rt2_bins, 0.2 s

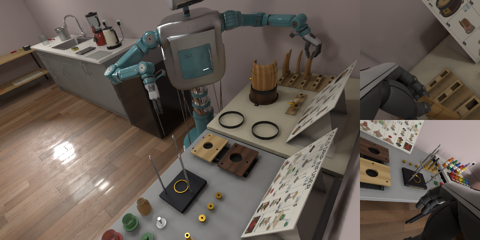R 412 -271 962, 0 0 -100, 100 0 0, 59, tips 15 10 124, 24 84 125, 6 84 125. L 218 682 943, -3 -3 -100, -73 -68 5, 4, tips 15 -38 124, 24 -56 125, 7 -57 125. Base. Camera 1385 -138 1575, -80 -3 -60, 11 97 -21

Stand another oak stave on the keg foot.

0 128 128 128 128 128 128 96 128 128 128 128 128 128 128 128 128 128 128 134 128 128 128 255 131 118 116 126 135 124 127 134 123 128 128 128
